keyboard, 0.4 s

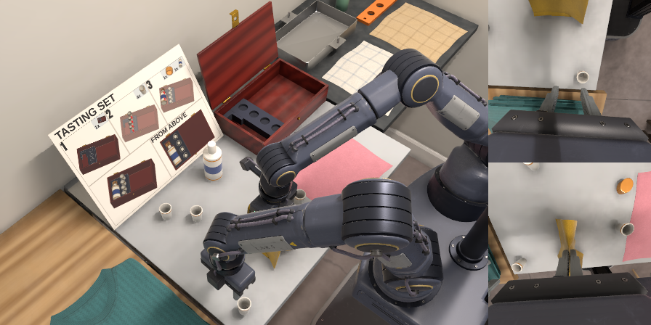R 71 1035 612, 0 100 0, 67 0 74, 3. L -26 1041 454, 0 100 0, 74 0 -67, 43. Base. Camera 1149, 1 80 61, 100 -1 0

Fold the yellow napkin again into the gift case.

R> a1 r57 w70 z2
